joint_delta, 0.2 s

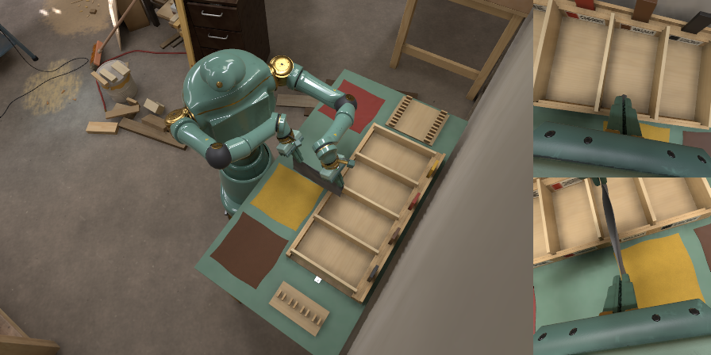R joints 121 -5 -102 108 101 -85 121, 407 119 999, 45 17 -88, 36 -93 1, 2. L joints 85 33 -65 97 101 -129 121, 592 194 999, 38 15 -91, 36 -93 0, 2. Torso joints 285. Base. Camera 1086 -296 2396, -43 16 -89, 51 85 -9

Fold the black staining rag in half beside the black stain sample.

R500500500500500500500498 L500500500501500500500498 B522480500
